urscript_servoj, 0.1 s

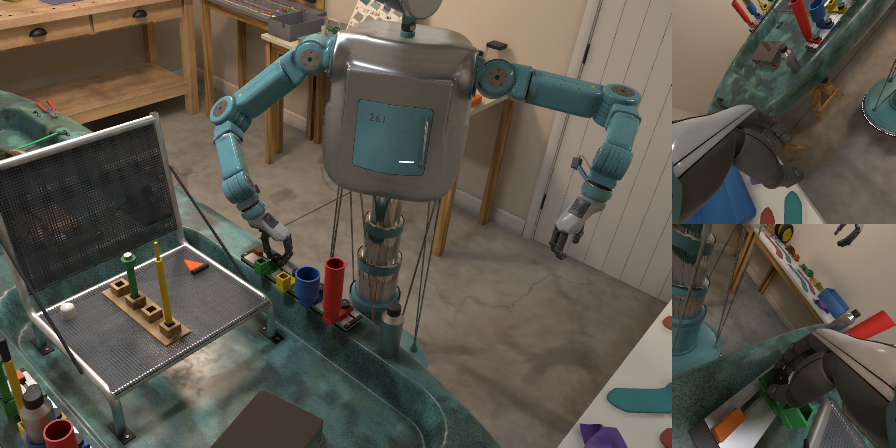R joints 7 51 -31 101 79 -58 -63, 327 -255 31, -1 -1 -100, 21 98 -1, 20, tips 15 29 124, 24 64 125, 6 64 125. L joints 28 87 -30 104 95 -69 -26, 364 459 246, -24 20 -95, -73 61 31, 40, tips 15 -19 124, 24 -74 125, 6 -74 126. Torso joints 466. Base. Camera 1652 123 1066, -82 -14 -55, -21 98 6
servoj([0.1192, 0.8925, -0.5336, 1.7591, 1.3853, -1.0106, -1.0942]) # right
rq_move(202) # right
set_thumb([0.015, 0.029, 0.124]) # right
set_index([0.024, 0.064, 0.125]) # right
set_middle([0.006, 0.064, 0.125]) # right
servoj([0.4811, 1.5192, -0.5260, 1.8117, 1.6503, -1.2046, -0.4591]) # left
rq_move(149) # left
set_thumb([0.015, -0.019, 0.124]) # left
set_index([0.024, -0.074, 0.125]) # left
set_middle([0.006, -0.074, 0.126]) # left
set_torso([0.466])
set_base([0.000, 0.000, 0.0000])

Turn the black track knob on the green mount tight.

servoj([-0.1017, 0.8747, -0.3948, 1.9215, 1.0302, -0.8078, -0.5194]) # right
rq_move(241) # right
set_thumb([0.016, 0.040, 0.122]) # right
set_index([0.023, 0.059, 0.124]) # right
set_middle([0.006, 0.058, 0.123]) # right
servoj([0.4808, 1.5202, -0.5262, 1.8126, 1.6500, -1.2040, -0.4588]) # left
set_thumb([0.016, -0.020, 0.124]) # left
set_middle([0.006, -0.073, 0.125]) # left
set_base([0.000, 0.000, 0.0001])
